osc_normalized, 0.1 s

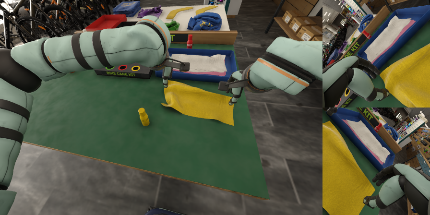R 574 -110 53, 1 0 -100, 100 0 1, 37, tips 13 15 104, 18 64 105, 4 64 105. L 612 98 66, 1 0 -100, -100 0 -1, 37, tips 13 -14 104, 18 -64 106, 3 -64 105. Base. Camera 272 21 358, 58 20 -79, 21 -97 -9

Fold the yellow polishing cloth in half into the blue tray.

[-0.046, 0.007, -0.005, 0.000, 0.000, 0.000, -0.14, 0.000, -0.030, 0.000, 0.000, 0.029, 0.000, 0.000, 0.029, 0.000, -0.082, -0.004, 0.007, 0.000, 0.000, 0.000, -0.14, 0.003, 0.030, 0.000, 0.000, -0.035, 0.000, 0.000, -0.036, 0.000, 0.000, 0.000, 0.000]
